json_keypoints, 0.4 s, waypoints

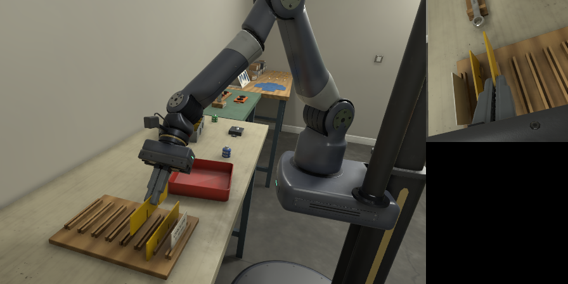R 442 399 91, 6 70 -71, 100 -8 1, 2. Base. Camera 231 855 421, 18 -91 -37, -97 -23 8
{"arm": {"points": [435.0, 314.6, 175.3, 431.1, 400.1, 90.4, 453.2, 398.4, 90.6]}, "base": [0.0, 0.0, 0.000]}

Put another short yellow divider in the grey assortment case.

{"arm": {"points": [441.2, 223.1, 214.1, 454.8, 306.9, 128.7, 474.1, 301.5, 128.8]}}
